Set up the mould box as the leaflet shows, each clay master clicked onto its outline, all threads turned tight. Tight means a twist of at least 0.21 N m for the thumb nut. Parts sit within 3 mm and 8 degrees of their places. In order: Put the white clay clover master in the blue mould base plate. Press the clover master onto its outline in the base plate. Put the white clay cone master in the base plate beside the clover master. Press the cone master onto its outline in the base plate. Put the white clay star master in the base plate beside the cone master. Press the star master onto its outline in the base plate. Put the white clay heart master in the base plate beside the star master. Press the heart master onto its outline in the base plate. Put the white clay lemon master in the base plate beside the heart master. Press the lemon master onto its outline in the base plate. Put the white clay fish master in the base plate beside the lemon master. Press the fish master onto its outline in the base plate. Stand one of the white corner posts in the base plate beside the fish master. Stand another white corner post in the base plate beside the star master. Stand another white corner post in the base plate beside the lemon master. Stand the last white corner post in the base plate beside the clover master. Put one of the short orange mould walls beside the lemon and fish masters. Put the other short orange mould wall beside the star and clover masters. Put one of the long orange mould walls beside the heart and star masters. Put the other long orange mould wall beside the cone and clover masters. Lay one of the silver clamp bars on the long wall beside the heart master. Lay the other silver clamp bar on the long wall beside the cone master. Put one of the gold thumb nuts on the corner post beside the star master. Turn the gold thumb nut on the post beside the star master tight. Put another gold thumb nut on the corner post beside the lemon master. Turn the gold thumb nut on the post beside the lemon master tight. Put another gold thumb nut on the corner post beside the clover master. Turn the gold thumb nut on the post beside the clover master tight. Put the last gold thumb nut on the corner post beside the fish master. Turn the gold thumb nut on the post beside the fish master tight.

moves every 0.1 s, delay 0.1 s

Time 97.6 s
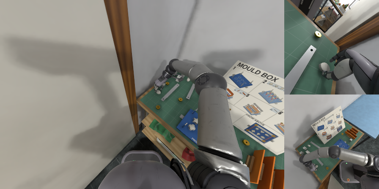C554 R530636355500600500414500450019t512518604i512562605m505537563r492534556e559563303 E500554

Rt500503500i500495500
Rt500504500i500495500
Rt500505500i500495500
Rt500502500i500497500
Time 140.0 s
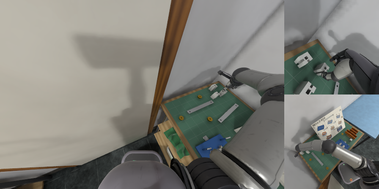C554 R644625352500600500589500545026t513513604i513566606m505537563r492534555e591550279 E500554

hold
hold
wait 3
R499498498
hold
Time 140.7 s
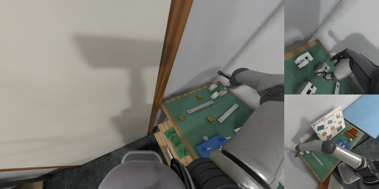C554 R643625352500600500589500545026t513513604i513566606m505537563r492534555e591550280 E500554

hold
hold
hold
R500506498
R500512496499499500500t500504500i500496500
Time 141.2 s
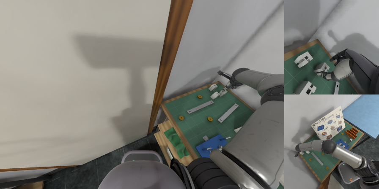C554 R644625352500600500589500546026t513513604i513566606m505537563r492534555e591550279 E500554

R501515496t500505500i500495500
R500514497i500494500
Rt500504500i500494500
R499505499t500504500i500494500
